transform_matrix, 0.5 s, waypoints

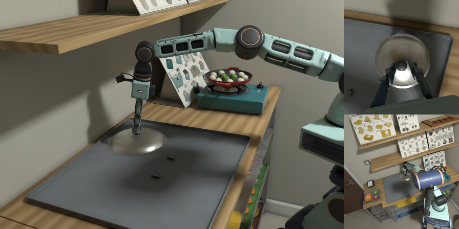R 555 515 71, 10 13 -99, 82 -58 0, 42. Base. Camera -445 1084 595, 74 -55 -39, -60 -80 -2
matrix: 0.571 0.815 0.098 0.555 0.804 -0.579 0.133 0.515 0.165 0.003 -0.986 0.071; gripper: 0.042
base: 0.000 0.000 0.000

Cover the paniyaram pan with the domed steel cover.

matrix: 0.571 0.815 0.098 0.555 0.804 -0.579 0.134 0.515 0.166 0.002 -0.986 0.075; gripper: 0.022
